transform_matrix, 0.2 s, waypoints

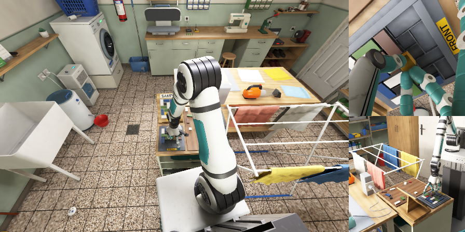R 471 59 67, 0 -1 -100, 21 98 -1, 11, tips 0 -15 146, 94 -30 143, 6 11 145, -8 10 146, -90 -29 144. Base. Camera 16 169 885, 61 -15 -78, -24 -97 0
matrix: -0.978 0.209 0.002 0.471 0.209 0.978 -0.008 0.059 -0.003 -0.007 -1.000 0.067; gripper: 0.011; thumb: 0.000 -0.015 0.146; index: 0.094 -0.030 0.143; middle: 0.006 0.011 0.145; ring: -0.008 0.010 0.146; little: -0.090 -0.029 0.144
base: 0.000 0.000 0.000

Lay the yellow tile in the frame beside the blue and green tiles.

matrix: -0.980 0.201 -0.002 0.471 0.201 0.980 0.000 0.107 0.002 0.000 -1.000 0.063; gripper: 0.000; thumb: 0.000 -0.002 0.138; index: 0.094 -0.030 0.144; middle: 0.002 0.002 0.140; ring: -0.002 0.002 0.140; little: -0.089 -0.029 0.145
